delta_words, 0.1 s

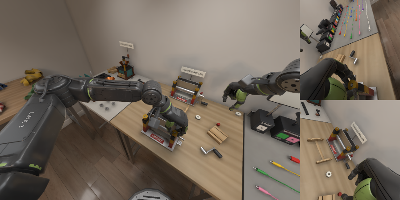R 340 315 323, 0 100 1, 0 -1 100, 22, tips 14 21 124, 15 72 125, 7 43 74, -10 40 66, -21 39 60. L 107 408 240, 0 100 0, -99 0 14, 14, tips 18 -32 123, 24 -62 125, 5 -59 124, -10 -43 56, -22 -42 51. Base. Camera 549, 0 67 74, 100 0 0

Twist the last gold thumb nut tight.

R right 7 down 5 away 4 cw 1 close 1t500499500i500501500m500500500r500500500l500500500 L right 0 tipaway 0 close 14t496488497i500507498m500505498r499500500l501501501 B500500500
